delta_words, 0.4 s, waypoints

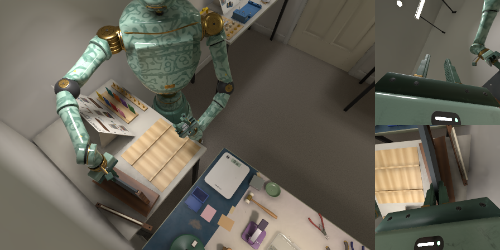R -320 934 279, 21 97 -12, -51 0 -86, 8. L -42 868 514, -39 -89 -25, -74 46 -49, 36. Base. Camera 1156, 0 87 50, 100 0 0

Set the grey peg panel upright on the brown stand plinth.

R down 3 near 1 tipaway 0 open 28 L right 6 up 4 away 4 tipaway 1 ccw 2 tipleft 1 B500500500
